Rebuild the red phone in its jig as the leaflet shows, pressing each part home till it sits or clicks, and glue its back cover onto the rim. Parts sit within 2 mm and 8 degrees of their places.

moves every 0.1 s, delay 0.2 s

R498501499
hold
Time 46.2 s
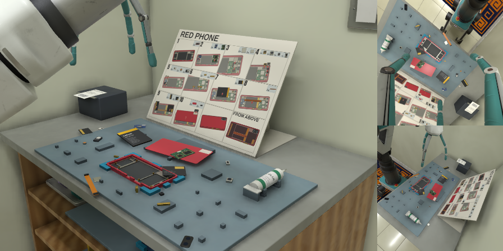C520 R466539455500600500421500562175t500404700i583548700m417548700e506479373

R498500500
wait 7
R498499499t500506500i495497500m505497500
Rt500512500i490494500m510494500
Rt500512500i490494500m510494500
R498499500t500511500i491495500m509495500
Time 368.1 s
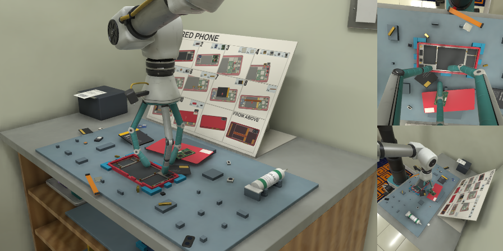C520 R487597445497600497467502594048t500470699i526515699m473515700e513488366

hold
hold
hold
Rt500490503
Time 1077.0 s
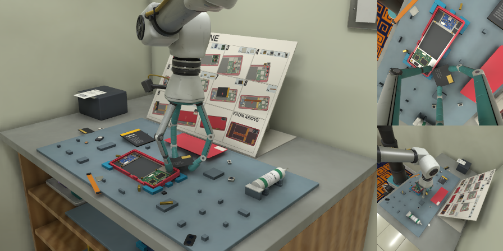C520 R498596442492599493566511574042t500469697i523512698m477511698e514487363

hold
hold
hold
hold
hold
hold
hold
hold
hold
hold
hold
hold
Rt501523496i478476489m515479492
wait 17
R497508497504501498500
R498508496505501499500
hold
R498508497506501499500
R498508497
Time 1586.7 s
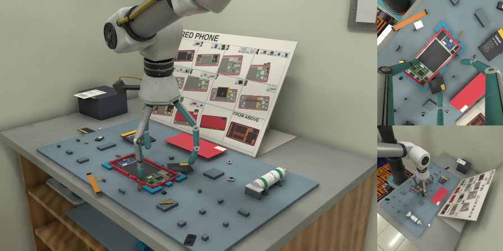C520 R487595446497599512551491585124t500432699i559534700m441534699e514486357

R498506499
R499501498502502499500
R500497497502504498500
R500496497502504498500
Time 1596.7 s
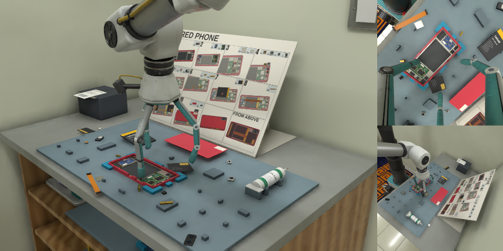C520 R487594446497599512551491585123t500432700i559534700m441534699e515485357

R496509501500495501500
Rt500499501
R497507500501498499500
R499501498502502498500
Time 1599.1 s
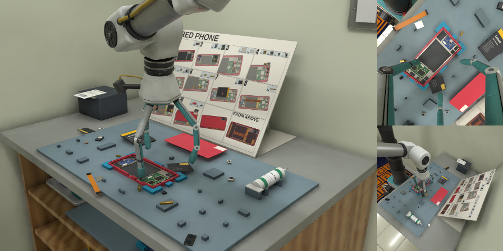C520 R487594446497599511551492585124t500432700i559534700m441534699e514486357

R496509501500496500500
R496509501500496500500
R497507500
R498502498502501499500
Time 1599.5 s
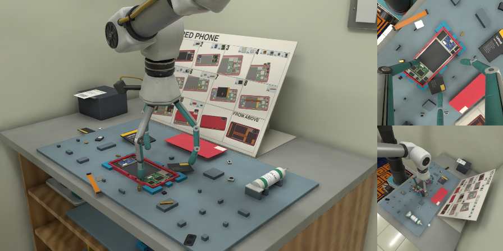C520 R487595447496599510550493587124t500431699i559534700m441534699e514486358

R500497497503504498500
R500496497503505498500
hold
hold
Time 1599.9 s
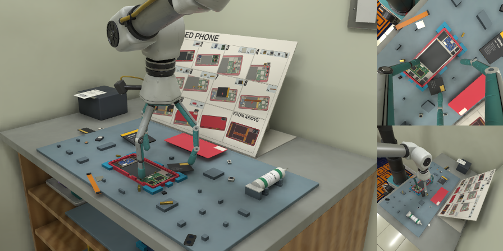C520 R486595446496599509549494587123t500432700i559534700m441534699e514486358

hold
R498504500
R498509500500499500500e500500506
R497510500500497500500
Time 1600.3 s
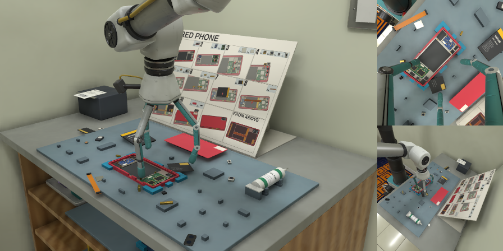C520 R487594446497599511552492585124t500432700i559534700m441534699e514486357

R497509501500495500500
R497509500
R498507499
R499502498502502499500
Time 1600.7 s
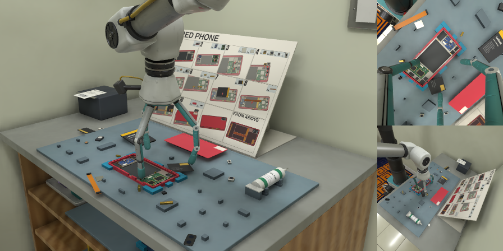C520 R486595447496599510549493587124t500432699i559534700m441534699e515485358

R500497497502504498500
R500496497502504498500
hold
hold
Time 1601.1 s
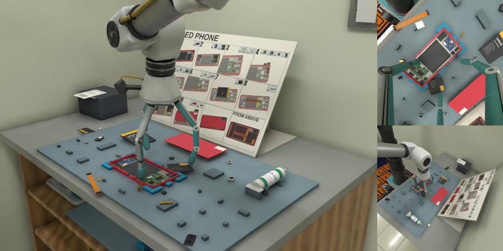C520 R487595447496599510550494587124t500432700i559534700m441534699e515485358

hold
R499505500
R498509500500500500500
R497510500500498500500
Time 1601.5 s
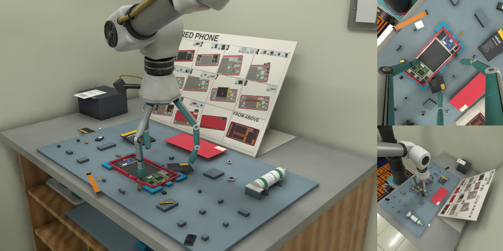C520 R487594446497599511551492586124t500432700i559534700m441534699e515485357

R496509501500496500500
R496509501501496500500
R497508500
hold
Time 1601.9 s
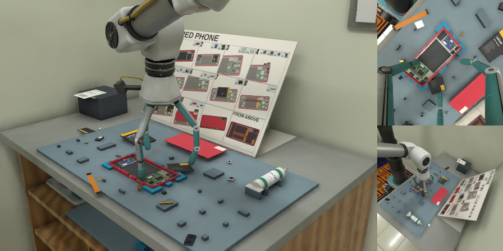C520 R487595446496599510549493587124t500432699i559534700m441534699e515486358

hold
R499501498502503498500
R500497497503505497500
R500496497t500499500
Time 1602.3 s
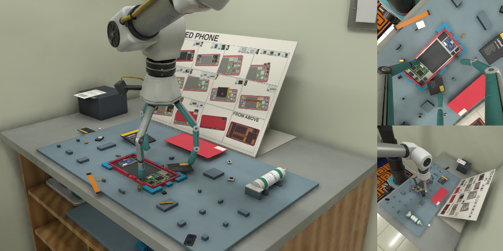C520 R486595447495599509547494588124t500432699i559534700m441534699e515486359

Rt500499500
hold
hold
R498504501500500500500
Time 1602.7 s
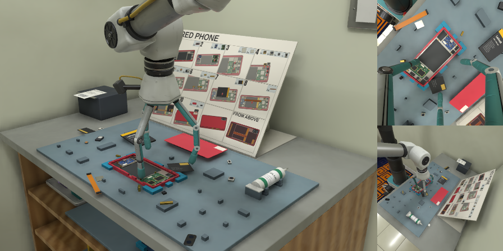C520 R487594446497599511551492586124t500431700i559534700m441534699e515486357

R498508500499500501500
R497510501499498501500t500501500
R496509501500496500500
R496508501501496500500
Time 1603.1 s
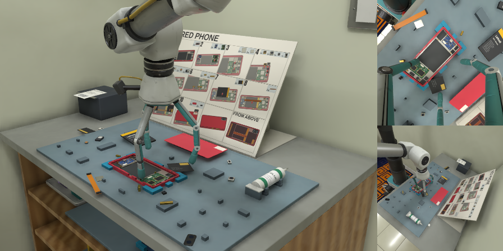C520 R487595446497599511551492586124t500431699i559534700m441534699e514486357

R497507500
R499502499502502499500
R500497498502505498500
R500496498
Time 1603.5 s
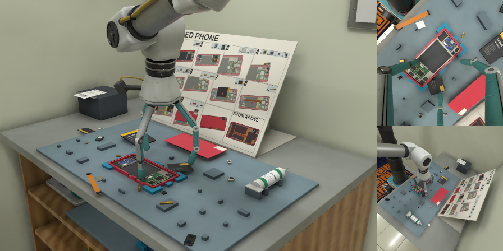C520 R486595447495599509548494588124t500431699i559534700m441534699e514486359

R499496498
hold
R499500499501500499500
R499505500
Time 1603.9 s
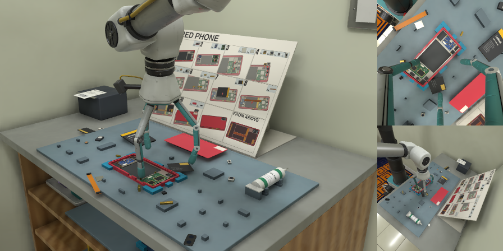C520 R487594446497599511551492586124t500432700i559534700m441534699e514486357

R498509500500500500500
R497509501500498500500
R496509501500496500500
R496508501500496500500
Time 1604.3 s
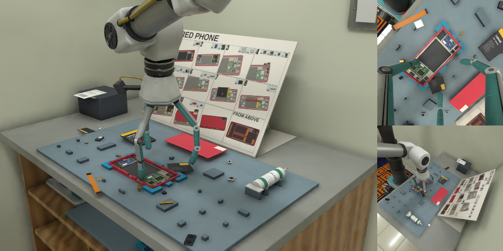C520 R487595446497599511551492586124t500432699i559534700m441534699e514486357

R497507500
R498502499502502499500t500500501
R500497497503504498500e501497495
R499496497503505498500
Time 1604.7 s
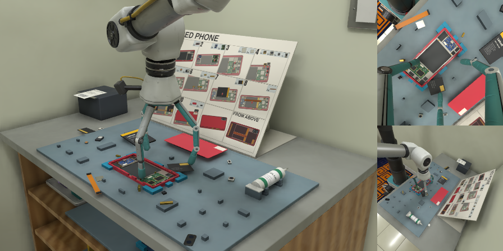C520 R486595447495599509548494588124t500432699i559534700m441534699e514486359

hold
hold
hold
R499504500
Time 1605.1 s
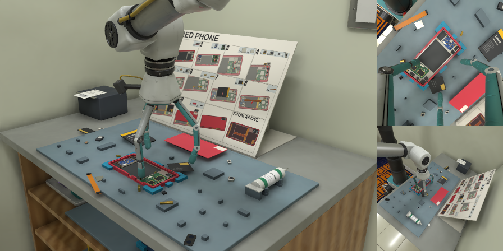C520 R487594446497599511551492585124t500432700i559534700m441534699e515485357

R499508500500499500500
R498510501500497500500
R497509501500495500500
R497509500
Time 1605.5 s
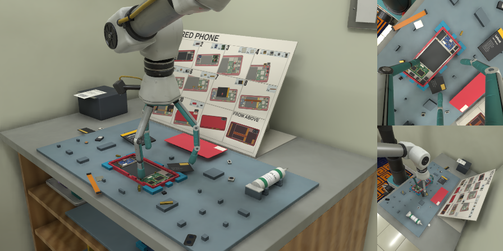C520 R487594446497599512552492585124t500431700i559534700m441534699e515486357

R498507499t500501500
R499502498502502498500
R500497497502504498500
R500496497502504498500
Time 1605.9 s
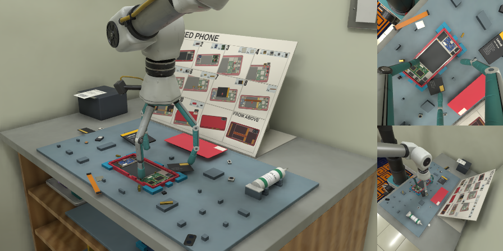C520 R486595447495599510548494588124t500431699i559534700m441534699e515485359

hold
hold
hold
R499504500
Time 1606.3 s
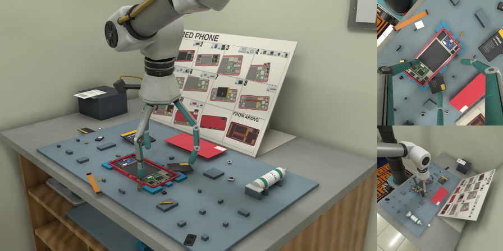C520 R487594446497599511551492586123t500432699i559534700m441534699e515485357

R499509500500500500500
R498510501500498500500
R496509501500496500500
R496508501500496500500t500500501
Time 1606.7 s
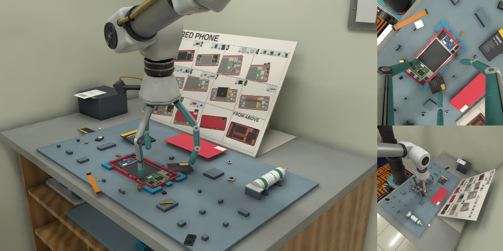C520 R487595446497599511551492586124t500432699i559534700m441534699e514486357

R497507500
R499501498502501499500
R500497497503504498500
R500496497t500500501
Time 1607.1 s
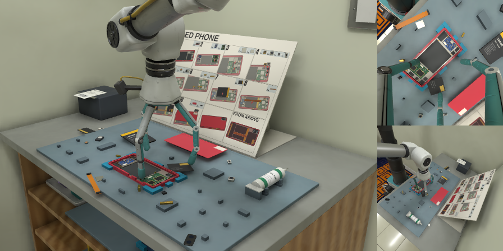C520 R486595447495599509548494588124t500431699i559534700m441534699e514486359

R499497498502503498500
hold
Rt500500499
R499504500
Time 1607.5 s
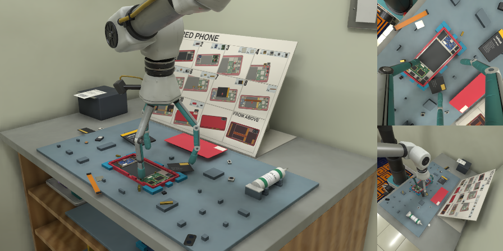C520 R487594446497599511551492586124t500432700i559534700m441534699e515486357

R499508500500500501500
R497509501500497501500
R496508501500495500500
R496508501t500500501
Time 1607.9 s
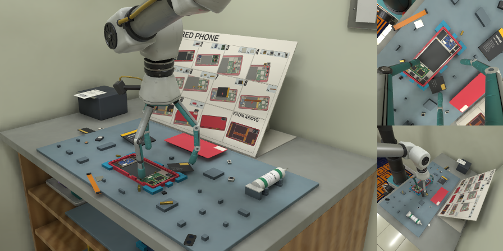C520 R487595446497599511551492585124t500432699i559534700m441534699e514486357

hold
hold
hold
R499501498502503499500
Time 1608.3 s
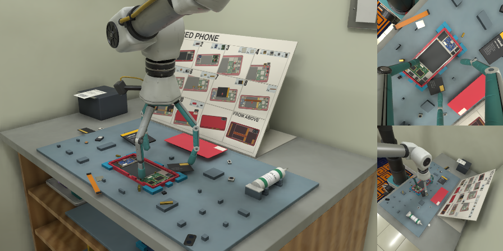C520 R486595447496599510548494588124t500431699i559534700m441534699e514486359

R500497497503505498500t500501502
R500496497
hold
hold
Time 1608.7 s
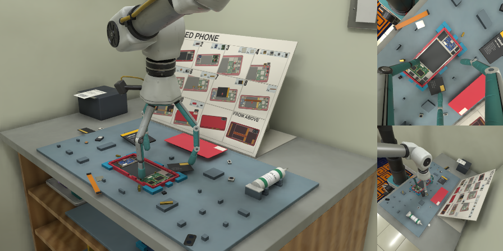C520 R487595446496599509550494587124t500431700i559534700m441534699e514486358

Rt500500499
R498504500500500500500
R498508500e500500507
R497510500499498501500
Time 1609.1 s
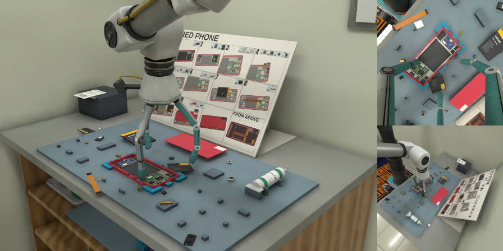C520 R487594446497599512551491585123t500432701i559534700m441534699e514486356

R496509501500496500500
R496509501500496500500t500499500
R497507499
R498502498502501498500
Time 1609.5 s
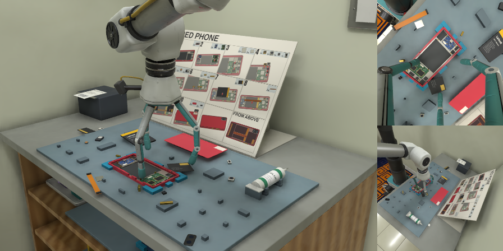C520 R487595447496599510550493587124t500432699i559534700m441534699e515485358

R500497497503504498500
R500496497503505498500t500499501
hold
hold
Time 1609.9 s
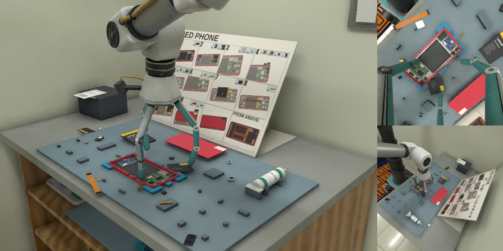C520 R487595446496599510549493587123t500432699i559534700m441534699e515485359

hold
R498504500500500500500
R498508500
R497510500499497500500
